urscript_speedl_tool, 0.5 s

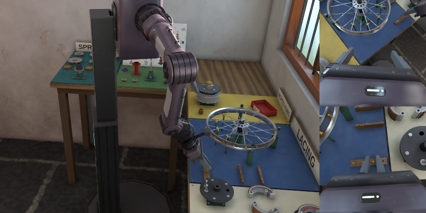R 228 905 1106, 60 80 -4, -6 0 -100, 17. L 164 776 1474, 45 76 -47, -72 0 -69, 110. Base. Camera 952, 2 50 87, 100 -4 0

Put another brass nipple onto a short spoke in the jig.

speedl(in_tool([-0.004, 0.000, 0.008, 0.00, 0.00, 0.00]), a=5) # right
rq_move(215) # right
speedl(in_tool([0.000, 0.000, 0.000, 0.00, 0.00, 0.00]), a=5) # left
rq_move(0) # left
set_base([0.000, 0.000, 0.000])
